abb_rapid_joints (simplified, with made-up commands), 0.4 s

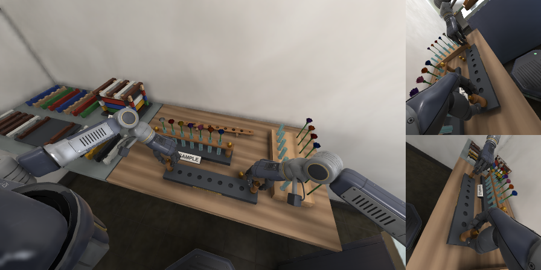R joints 56 69 -97 107 81 -56 -23, 416 -95 84, 0 -1 -100, 33 95 -1, 17, tips 16 31 125, 24 62 126, 6 64 125, -10 41 58, -21 41 52. L joints 74 74 -96 93 108 -69 -68, 418 257 84, 0 0 -100, -16 99 0, 18, tips 15 -30 124, 24 -63 126, 6 -63 125, -10 -41 58, -22 -41 53. Torso joints 550. Base. Camera 110 23 631, 66 19 -73, 27 -96 0
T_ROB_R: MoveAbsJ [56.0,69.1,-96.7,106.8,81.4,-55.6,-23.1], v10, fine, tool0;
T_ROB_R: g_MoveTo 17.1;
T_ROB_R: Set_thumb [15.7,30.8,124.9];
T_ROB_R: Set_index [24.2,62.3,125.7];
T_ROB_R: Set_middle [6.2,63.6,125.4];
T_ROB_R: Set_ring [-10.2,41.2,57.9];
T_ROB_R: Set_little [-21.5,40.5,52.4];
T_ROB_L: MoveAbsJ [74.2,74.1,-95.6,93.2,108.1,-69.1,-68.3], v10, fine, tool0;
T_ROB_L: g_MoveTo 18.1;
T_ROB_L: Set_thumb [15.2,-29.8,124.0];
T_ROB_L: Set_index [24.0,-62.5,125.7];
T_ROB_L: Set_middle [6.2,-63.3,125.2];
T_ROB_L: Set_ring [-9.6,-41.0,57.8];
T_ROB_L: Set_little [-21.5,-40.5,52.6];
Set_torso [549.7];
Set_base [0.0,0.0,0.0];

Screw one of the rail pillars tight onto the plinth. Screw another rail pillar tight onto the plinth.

T_ROB_R: MoveAbsJ [56.7,56.8,-97.5,119.8,37.0,-69.3,34.9], v150, fine, tool0;
T_ROB_R: g_MoveTo 2.4;
T_ROB_R: Set_thumb [16.8,41.8,122.0];
T_ROB_R: Set_index [22.9,55.9,123.9];
T_ROB_R: Set_middle [6.0,58.1,123.5];
T_ROB_R: Set_ring [-10.2,41.8,56.8];
T_ROB_R: Set_little [-21.5,41.6,51.2];
T_ROB_L: MoveAbsJ [57.8,76.4,-93.5,77.7,113.4,-92.4,-103.6], v200, fine, tool0;
T_ROB_L: g_MoveTo 2.9;
T_ROB_L: Set_thumb [15.1,-35.6,122.4];
T_ROB_L: Set_index [23.4,-58.5,124.4];
T_ROB_L: Set_middle [6.1,-60.0,123.9];
T_ROB_L: Set_ring [-10.1,-42.2,57.1];
T_ROB_L: Set_little [-21.2,-40.5,52.5];
Set_base [0.1,0.1,0.0];
